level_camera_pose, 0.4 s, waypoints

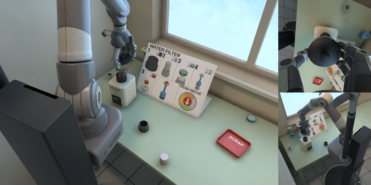R -108 707 1019, 0 100 0, 44 0 90, 88, tips 0 -57 175, 30 47 178, 0 54 178, -30 40 177. Base. Camera 993, -2 68 74, 100 4 0
R473677505500600500544500590088t500500500i500500500m500500500r500500500 B500500500

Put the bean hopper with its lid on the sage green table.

R487677496500600500594500533073t500534495i500478497m500481499r500488498
